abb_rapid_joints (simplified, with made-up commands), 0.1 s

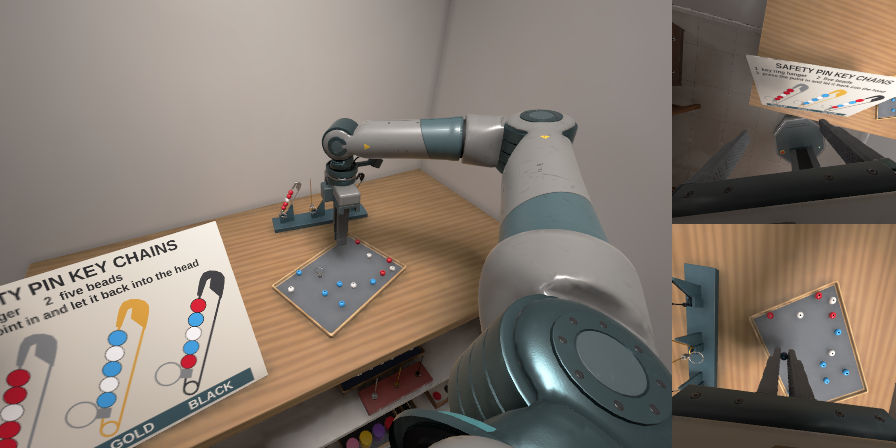R joints 101 76 -107 103 -89 83 -33, 521 -531 893, 1 1 -100, -85 52 0, 13. L joints 121 28 -91 104 -60 96 -103, 514 94 1172, 0 0 -100, 0 -100 0, 128. Torso joints 663. Base. Head -48 37. Camera 113 -67 1403, 54 -59 -60, -74 -67 0
T_ROB_R: MoveAbsJ [100.7,76.3,-106.8,102.8,-88.9,82.6,-32.6], v10, fine, tool0;
T_ROB_R: g_MoveTo 13.4;
T_ROB_L: MoveAbsJ [120.8,28.3,-91.1,104.0,-60.4,96.4,-102.9], v10, fine, tool0;
T_ROB_L: g_MoveTo 128.0;
Set_torso [663.1];
Set_base [0.0,0.0,0.0];
Set_head [-47.6,36.9];

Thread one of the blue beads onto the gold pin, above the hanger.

T_ROB_R: MoveAbsJ [104.9,73.0,-104.6,96.2,-85.7,89.1,-36.0], v300, fine, tool0;
T_ROB_R: g_MoveTo 11.3;
T_ROB_L: MoveAbsJ [120.7,28.3,-91.1,103.9,-60.5,96.4,-102.9], v10, fine, tool0;
